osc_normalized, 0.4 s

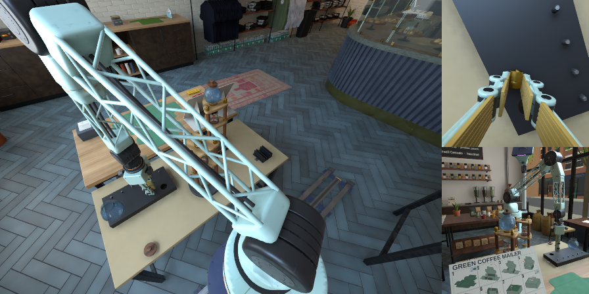R 635 216 796, 1 0 -100, 86 -51 0, 22. Base. Camera 43 163 1661, 53 -40 -75, -60 -80 0

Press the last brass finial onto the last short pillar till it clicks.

[-0.010, -0.042, 0.357, -0.169, 0.106, 0.001, 1.00, 0.000, 0.000, 0.000]
